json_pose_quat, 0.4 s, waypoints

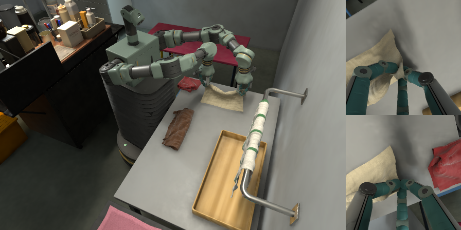R 426 169 875, 0 0 -100, -67 74 0, 0, tips 0 -14 145, 4 -2 147, -6 0 147. L 650 219 875, 14 3 -99, 96 24 14, 6, tips 0 1 147, 18 -10 143, -9 -7 147. Base. Camera 935 -808 1769, -43 53 -73, 81 59 -4
{"right": {"position": [0.426, 0.169, 0.875], "rotation": [0.001, -0.360, 0.933, 0.000], "gripper": 0.000, "thumb": [0.000, -0.014, 0.145], "index": [0.004, -0.002, 0.147], "middle": [-0.006, 0.000, 0.147]}, "left": {"position": [0.650, 0.219, 0.875], "rotation": [0.047, 0.613, 0.787, 0.053], "gripper": 0.006, "thumb": [0.000, 0.001, 0.147], "index": [0.018, -0.010, 0.143], "middle": [-0.009, -0.007, 0.147]}, "base": [0.000, 0.000, 0.000]}

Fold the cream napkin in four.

{"right": {"position": [0.421, 0.173, 0.899], "rotation": [-0.002, -0.360, 0.933, 0.000], "gripper": 0.007, "thumb": [0.000, -0.007, 0.142], "index": [-0.014, -0.008, 0.136], "middle": [0.011, -0.006, 0.137]}, "left": {"position": [0.645, 0.222, 0.898], "gripper": 0.011, "thumb": [0.000, -0.011, 0.140], "index": [0.019, -0.011, 0.142], "middle": [0.008, 0.004, 0.137]}}
